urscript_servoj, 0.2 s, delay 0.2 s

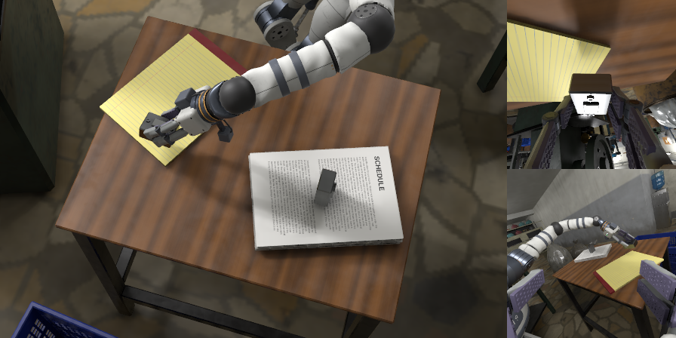R joints 151 66 46 107 16 -55 99, 405 -121 236, 1 100 -7, 93 -4 -38, 120. L joints 145 56 44 75 142 42 119, 594 334 94, 52 -44 -74, 76 63 16, 50. Torso joints 366. Camera 800 1034 1367, -23 -37 -90, -88 48 2
servoj([2.6377, 1.1454, 0.7979, 1.8722, 0.2749, -0.9568, 1.7201]) # right
rq_move(0) # right
servoj([2.5389, 0.9838, 0.7657, 1.3162, 2.4836, 0.7364, 2.0827]) # left
rq_move(149) # left
set_torso([0.366])

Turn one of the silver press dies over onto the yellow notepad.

servoj([2.6374, 1.1466, 0.7970, 1.8745, 0.2742, -0.9550, 1.7195]) # right
servoj([2.6425, 0.8904, 0.6139, 1.5853, 2.3510, 0.5556, 2.5646]) # left
rq_move(169) # left
